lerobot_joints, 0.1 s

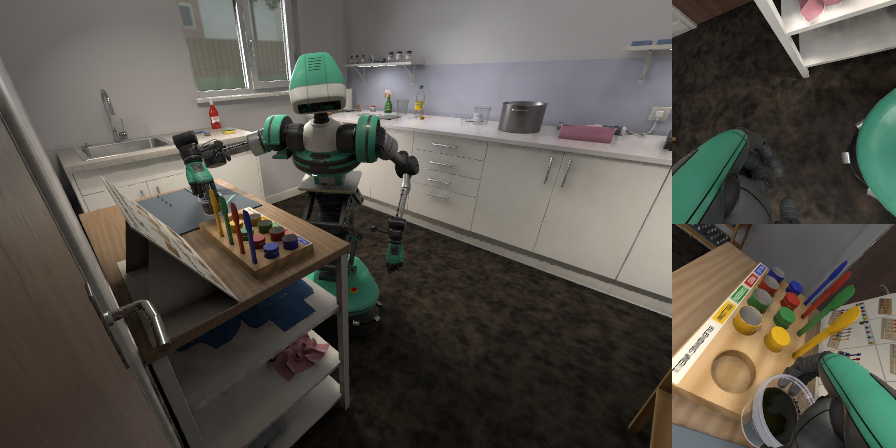R joints 64 66 -31 104 92 -81 -21, 528 -279 948, 0 -2 -100, 64 77 -1, 60, tips 15 10 124, 24 86 125, 6 85 125, -10 42 56, -22 42 51. L joints -42 28 9 117 25 -52 7, 172 334 515, -43 0 -90, -90 0 43, 12, tips 17 -28 107, 18 -67 108, 6 -43 74, -10 -40 66, -22 -39 59. Torso joints 167. Base. Camera 1353 399 1347, -86 -24 -46, -25 97 -3
{"right_j1.pos": 64.2, "right_j2.pos": 65.6, "right_j3.pos": -31.5, "right_j4.pos": 103.7, "right_j5.pos": 92.4, "right_j6.pos": -80.7, "right_j7.pos": -20.8, "right_grip.pos": 63, "right_thumb_x.pos": 15.0, "right_thumb_y.pos": 10.0, "right_thumb_z.pos": 123.9, "right_index_x.pos": 23.8, "right_index_y.pos": 85.7, "right_index_z.pos": 125.2, "right_middle_x.pos": 5.8, "right_middle_y.pos": 84.9, "right_middle_z.pos": 125.2, "right_ring_x.pos": -10.0, "right_ring_y.pos": 42.4, "right_ring_z.pos": 56.0, "right_little_x.pos": -21.8, "right_little_y.pos": 41.7, "right_little_z.pos": 50.7, "left_j1.pos": -42.3, "left_j2.pos": 28.4, "left_j3.pos": 9.4, "left_j4.pos": 117.3, "left_j5.pos": 25.1, "left_j6.pos": -51.9, "left_j7.pos": 6.7, "left_grip.pos": 13, "left_thumb_x.pos": 17.1, "left_thumb_y.pos": -27.7, "left_thumb_z.pos": 106.7, "left_index_x.pos": 17.5, "left_index_y.pos": -66.7, "left_index_z.pos": 107.6, "left_middle_x.pos": 6.5, "left_middle_y.pos": -43.1, "left_middle_z.pos": 74.1, "left_ring_x.pos": -10.1, "left_ring_y.pos": -40.4, "left_ring_z.pos": 66.3, "left_little_x.pos": -21.6, "left_little_y.pos": -38.6, "left_little_z.pos": 59.5, "t1.pos": 167.4, "forward.pos": 0.0, "left.pos": 0.0, "turn_left.pos": 0.0}

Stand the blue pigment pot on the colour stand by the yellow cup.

{"right_j1.pos": 65.0, "right_j2.pos": 62.5, "right_j3.pos": -33.1, "right_j4.pos": 108.8, "right_j5.pos": 89.7, "right_j6.pos": -80.9, "right_j7.pos": -14.7, "right_grip.pos": 47, "right_thumb_x.pos": 16.1, "right_thumb_y.pos": 27.8, "right_thumb_z.pos": 122.3, "right_index_x.pos": 22.8, "right_index_y.pos": 73.5, "right_index_z.pos": 124.4, "right_middle_x.pos": 5.8, "right_middle_y.pos": 77.1, "right_middle_z.pos": 123.3, "right_ring_x.pos": -10.5, "right_ring_y.pos": 41.9, "right_ring_z.pos": 56.6, "right_little_x.pos": -21.1, "right_little_y.pos": 41.0, "right_little_z.pos": 51.4, "left_j1.pos": -42.3, "left_j2.pos": 28.3, "left_j3.pos": 9.4, "left_j4.pos": 117.3, "left_j5.pos": 25.1, "left_j6.pos": -51.8, "left_j7.pos": 6.7, "left_grip.pos": 13, "left_thumb_x.pos": 17.0, "left_thumb_y.pos": -27.7, "left_thumb_z.pos": 106.7, "left_index_x.pos": 16.7, "left_index_y.pos": -66.6, "left_index_z.pos": 107.5, "left_middle_x.pos": 6.5, "left_middle_y.pos": -43.1, "left_middle_z.pos": 74.2, "left_ring_x.pos": -10.2, "left_ring_y.pos": -39.7, "left_ring_z.pos": 65.9, "left_little_x.pos": -21.4, "left_little_y.pos": -38.6, "left_little_z.pos": 59.5, "t1.pos": 167.5, "forward.pos": 0.0, "left.pos": 0.0, "turn_left.pos": 0.0}
